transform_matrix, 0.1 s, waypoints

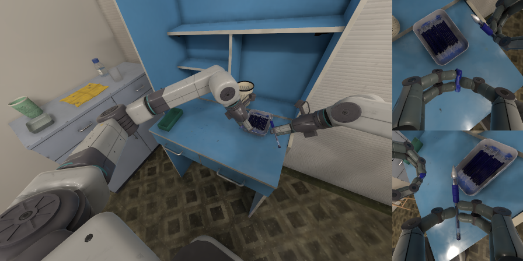R 662 26 84, 5 67 -74, 76 -51 -41, 2, tips 0 -11 129, 12 8 130, -12 8 130. L 638 138 98, 32 -27 -91, -62 -78 2, 4, tips 0 12 127, 12 -10 131, -12 -10 131. Camera 224 49 537, 51 45 -74, 52 -84 -15
right matrix: 0.650 0.758 0.050 0.662 0.542 -0.509 0.669 0.026 0.532 -0.409 -0.741 0.084; gripper: 0.002; thumb: 0.000 -0.011 0.129; index: 0.012 0.008 0.130; middle: -0.012 0.008 0.130
left matrix: 0.714 -0.623 0.319 0.638 -0.560 -0.782 -0.274 0.138 0.420 0.017 -0.907 0.098; gripper: 0.004; thumb: 0.000 0.012 0.127; index: 0.012 -0.010 0.131; middle: -0.012 -0.010 0.131

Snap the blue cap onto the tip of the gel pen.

right matrix: 0.651 0.758 0.049 0.662 0.541 -0.509 0.669 0.032 0.532 -0.409 -0.741 0.083; gripper: 0.000; thumb: 0.000 0.004 0.119; index: 0.012 -0.006 0.121; middle: -0.012 -0.006 0.121
left matrix: 0.780 -0.480 0.401 0.661 -0.372 -0.871 -0.320 0.137 0.503 0.100 -0.859 0.108; gripper: 0.000; thumb: 0.000 0.001 0.122; index: 0.012 0.004 0.121; middle: -0.012 0.005 0.120
